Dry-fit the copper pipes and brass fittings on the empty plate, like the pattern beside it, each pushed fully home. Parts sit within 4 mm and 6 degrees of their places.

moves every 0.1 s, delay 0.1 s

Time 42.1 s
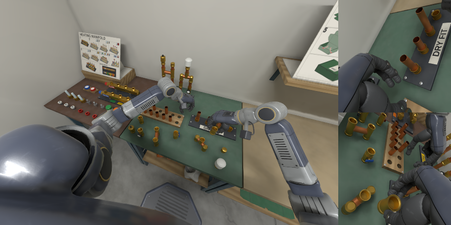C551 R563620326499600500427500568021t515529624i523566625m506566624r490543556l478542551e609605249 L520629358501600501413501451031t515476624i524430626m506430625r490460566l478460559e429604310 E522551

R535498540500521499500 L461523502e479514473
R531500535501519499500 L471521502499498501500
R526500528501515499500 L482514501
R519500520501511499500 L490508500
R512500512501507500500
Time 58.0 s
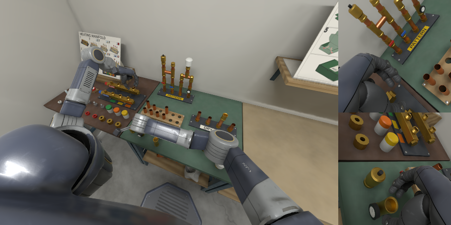C551 R459645334500600500457500590039t515520624i524574625m506574625r490540566l479539560e547593287 L446605384500600500432500427031t515476624i524430625m506430625r490460566l478461560e406590302 E522551

hold
Rt500502500i500497500m500497500
Rt500511500i500489500m500489500
Rt501504500i500498500m500499500l500500499
Rt500500501i500499500m500499500l501500500
Rt500498500i500498500m500498500
Rt501507499i499494499m500494499r500500499l500500499
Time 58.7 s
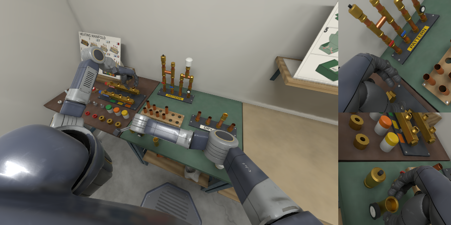C551 R459645334500600500457500590030t515524624i524569625m506570625r490540566l479539559e547593287 L446605384500600500432500427031t515476624i524430625m506430625r490460566l478461560e406590302 E522551

Rt501516496i499490498m500491498r500500497l500500497
Rt500504500i500497500m500496500r499500500l499500500
Rt500504499m500498499l500500501
Rt501511498i499494499m499494498r500501499l500500499
Rt502519494i498491497m499491496r500500497 L501499498
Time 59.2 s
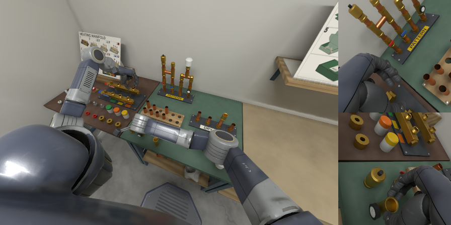C551 R459645334500600500457500590023t515527624i524565626m507565625r490540566l478539559e547593287 L446605384500600500432500427031t515476624i524430625m506430625r490460566l478461560e406590302 E522551

R501496498l501501497 L503503499
R502491499t502519494i499490497m500490497r500500497l501501498 L506508500
R507481500r500500497l501501498e507491505 L512518501
R515472499t501518495l500501498e514489507 L518527501
R525462500m500490496r500501497l500500498e523488507 L524536502
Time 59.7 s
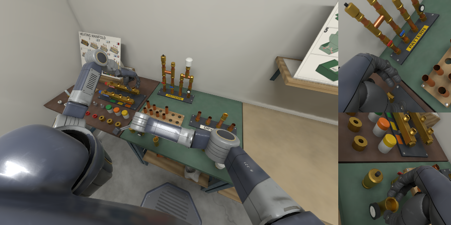C551 R461639334500600500457500590021t515528624i524564625m506565625r490540561l479540555e551590289 L449611385501600500432500427031t515476624i524430625m506430625r490460566l478461560e409594301 E522551

R534455501 L527543503
R542454501t501518495m500491496r500501497l500501498 L525540503e513516499
R548456501t501517495i498492498l500501498 L521533502e510511500
R554461501m499492497r500501498l500501498 L514522501
R558468501t501517495 L509513500
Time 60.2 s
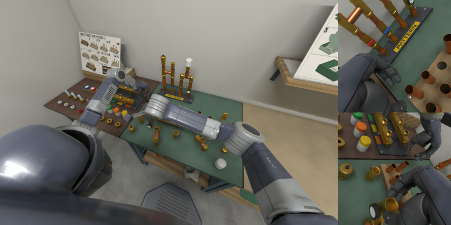C551 R480618335500600501457499590021t515528624i524564625m507564625r490541557l478541552e566586290 L461630387500600500432500427031t515476624i524430625m506430625r490460566l478461560e414601301 E522551

R560477501t501516495r500501499e545496488 L504506499
R561484502500501500500e545499483 L501501499
R562491502e543504478
R561497501e540507474
R561499502e536507472
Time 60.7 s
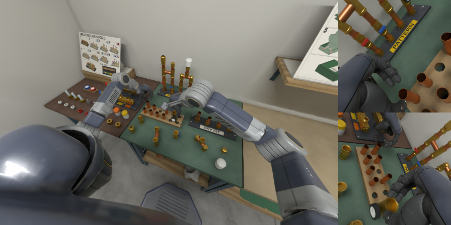C551 R516607337500600501458499591021t515528624i523564625m506564625r490542556l478542551e595586279 L463635387500600500432500427031t515476624i524430625m506430625r490460566l478461560e416603301 E522551

R561499502e532506471
R561499501e528506471
R561499502499501499500e525505471
R561500502e521503473
R561499502e519502474
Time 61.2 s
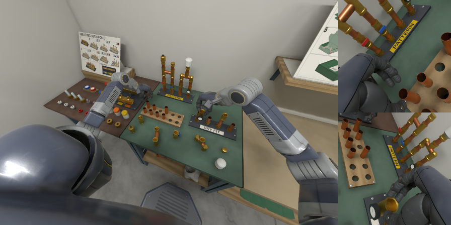C551 R546607339500600500459500591021t515528624i523564625m506564625r490542556l478542551e608589266 L463634387500600500432500427031t515476624i524430625m506430625r490460566l478461560e415603301 E522551

R561499502e516501476
R560499502e513499479
R557501501e510499482
R553504501e508499486
R545511501500501500500e505502488
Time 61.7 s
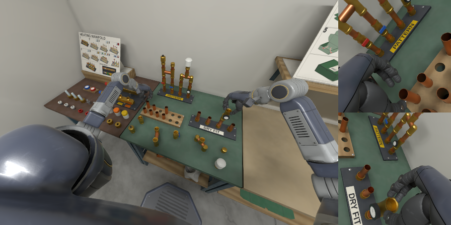C551 R580608341500600500459500591021t515528624i523564625m506564625r490542556l478542551e617590253 L463634387500600500432500427031t515476624i524430625m506430625r490460566l478461560e415603301 E522551

R536518501
R524524500
R514526500
R506520499
R502512499t500516496i499491497r500501499
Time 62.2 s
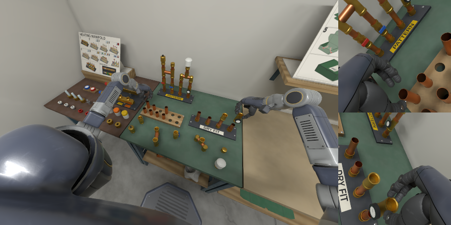C551 R598620343500600500460500591021t515528624i523564625m506564625r490542556l478542551e617595247 L463634387500600500432500427031t515476624i524430625m506430625r490460566l478461560e415603301 E522551

R500505499
R499501499
hold
hold
hold
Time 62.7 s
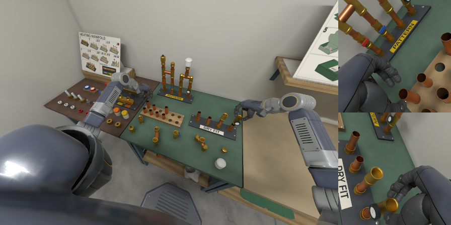C551 R598622343500600500460500591021t514527624i524563625m506564625r490543556l478542551e616596247 L463634387500600500432500427031t515476624i524430625m506430625r490460566l478461560e415603301 E522551

Rt501516496i499493498m501493497
R500499499 L500500499
R500500499t501515496 L500502499
R500502499500500501500 L500504498
R500503499 L500505498
R500502499500501501500 L500504499
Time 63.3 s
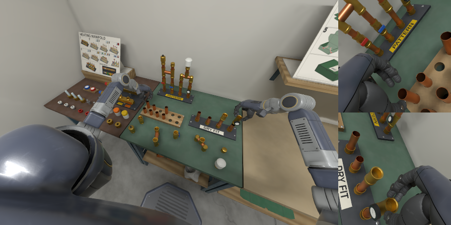C551 R598623343500600500460500591022t514527624i524563625m507565625r490543556l478542551e616596247 L463636387500600500432500427031t515476624i524430625m506430625r490460566l478461560e416604300 E522551

R500502499499501501500 L500504499
R500502499499501501500 L501504499
R500502499t502514496m499493498 L501504499
R500503499500500501500 L500504499
R500504499 L500504498
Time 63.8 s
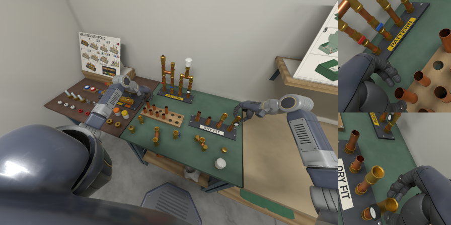C551 R598625343498600499461501592022t514527624i524563625m507565625r490543556l478542551e616597247 L463638387500600500432500427031t515476624i524430625m506430625r490460566l478461560e416605300 E522551

R500504499 L500504498
R500504499m500493497 L499504499
R500504499 L499504499
R500505499 L500504499
R500505499t502515496 L500504499
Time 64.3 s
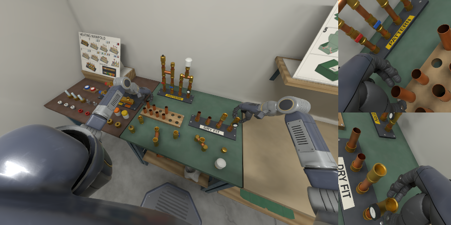C551 R598628343497600498461500592022t514527624i524563625m506564625r490543556l478542551e615598247 L463641387500600500432500427031t515476624i524430625m506430625r490460566l478461560e417606299 E522551

R500505498
R500505498
R500504499
R500503499
hold
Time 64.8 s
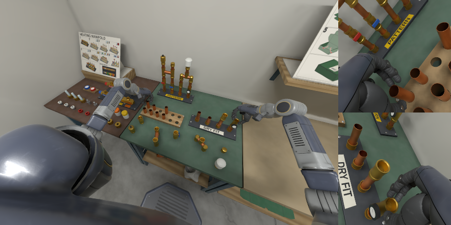C551 R598631343497600499461500592022t515527624i524563625m506564625r490543556l478542551e614600246 L463642387500600500432500427031t515476624i524430625m506430625r490460566l478461560e417607299 E522551

hold
hold
R500501499t501509498i499496499m500496499 Lt500493500i500506500m500508500
Rt500501500i500499500m500499500e502497500 Lt500496500i500503501m500503500
Rt500499500i500501500m500501500 Lt501493499i499502500m500503499r500500499l501500499
Rt500498500i500503500m500503500 Lt500496500i500504500m500505500r500500501l501500500
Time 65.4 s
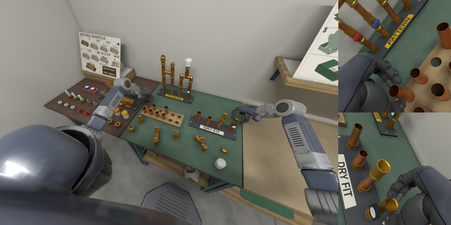C551 R598631343498600499461500592023t515526625i524564625m506564625r490543556l478542551e615599246 L463642387500600500432500427022t515472624i524434625m506434625r490460566l478461560e417607299 E522551

Rt500497500i500504500m500504500 Li500505500m500505500
Rt500493500i500508500m500508500r500499502l500499501 Lr500500501
Rt500495500i500507500r500499504l501498503 Lt500501500m500501500
Rr500498507l501498506 Lt501492498i499503499m500504499r500500499l500500499
Lt501484495i499506498m500507497r500500497l500500497
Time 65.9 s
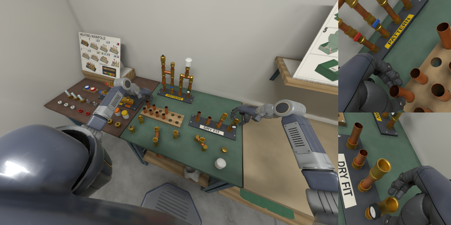C551 R598632343497600498461500592036t515520625i524572625m506572625r490542557l478541552e615599246 L463642387500600500432500427017t515470625i524438626m506437626r490460566l479461560e417607299 E522551

Rr500499503 Lt502482494i499507497m499508496
R500497499r500500502l500500502 L500497499t501487496i499505498m499507497r500500497
R500492499r500500502l500500502 L500493499t501489496r500500497l501500497
R501484497 L501486499t501489497r500500497
R502477494r500500502 L502478498r500500497
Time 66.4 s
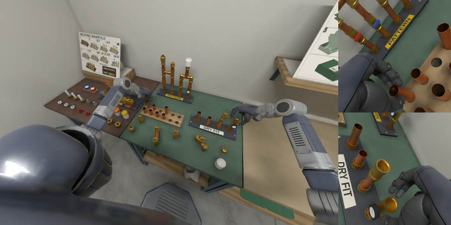C551 R598629343497600499461500592039t515519624i524573625m506573625r490541564l479539558e615598246 L463641387500600500432500427014t515468624i524439625m506438625r490460562l479461556e417606299 E522551

R505470488l500500501 L506468496r500500497l500500498
R510462479 L514459494500501500500e496482514
R516461469 L523454491500502501500r500499497l500500498e498479518
R521466459500499499500 L533452487500503500500e503479521
R524475453501499499500 L541455485500504500500t500487496l500499498e508480523
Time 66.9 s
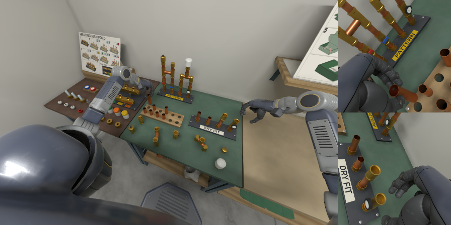C551 R603613334498600499461500592039t515519624i524573625m506573625r490541565l478539560e620594241 L469623385500600500431500428014t515468624i524439625m506438625r491460558l479461553e415599304 E522551

R525484451 L548462482500504500500t500485495i499506498m500508497r499499499e514481524
R523492454500499499500 L553470480500505500500t501484494i499507497m500509496e520484524
R519497462 L555479480500505500500t501483494i499508498r499498499l500499499e524487523
R514500472 L556488480499505499500t501486495i499506498m500508496e527490521
R509500482 L556495480500505499500t501489497i499504499m500507497e529493518
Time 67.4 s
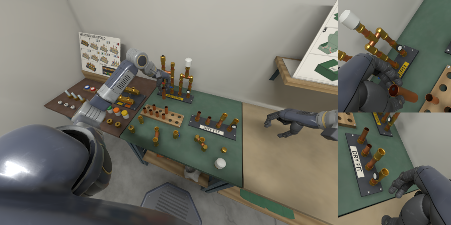C551 R616604309500600500459500591039t515519624i524573625m506573625r490541565l478539560e622595221 L499603375500600500424500435014t515467623i524439625m506438625r490458556l478459551e426588320 E522551

R504500489 L556498480500505500500r500499499l500499500e532493517
L556499479500504500500e535493516
L556500479500504499500r500499500e537493514
L556500479500505499500
L555499480501505499500t501488496i499505498
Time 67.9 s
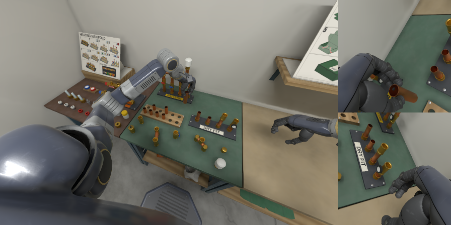C551 R618605305500600500459500591039t515519624i524573625m506573625r490541565l478539560e622596219 L531603365500600499419500442014t515468624i524439625m506438625r490457556l478458551e445584328 E522551

L555499479501505499500i499505499
L555499479500505500500e544488505
L555499479500505500500e546486502
L555499479500505499500t501486496i499506498m500508497e547488498
L555499480500505499500t501484494i499507497m500509496e548490493
